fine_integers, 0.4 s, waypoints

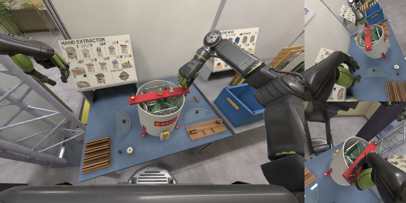R 504 -181 1031, -1 -1 -100, -52 86 -1, 9, tips 15 29 124, 15 63 125, 6 44 74, -10 40 66, -22 39 60. L 358 299 1194, 0 0 -100, -64 77 0, 15, tips 15 -32 124, 23 -62 125, 6 -62 125, -10 -40 66, -22 -39 60. Base. Camera 100 1 1396, 64 0 -77, 0 -100 0
50374,-18091,103139,8388,-30191,150,889,1458,2948,12427,1543,6323,12503,646,4351,7440,-1004,4017,6639,-2163,3917,6005,35837,29851,119385,10694,-29509,-65,1454,1536,-3219,12388,2315,-6165,12521,615,-6181,12519,-980,-4028,6590,-2169,-3859,5988,0,0,0

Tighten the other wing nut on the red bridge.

50438,-18144,103208,2141,-31303,101,875,1440,2988,12398,1488,6429,12509,629,4323,7370,-1034,4021,6647,-2127,3924,6033,35854,29844,119384,10696,-29508,-72,1492,1542,-3115,12382,2313,-6170,12520,622,-6263,12534,-981,-4030,6574,-2137,-3849,5924,-15,-35,-3
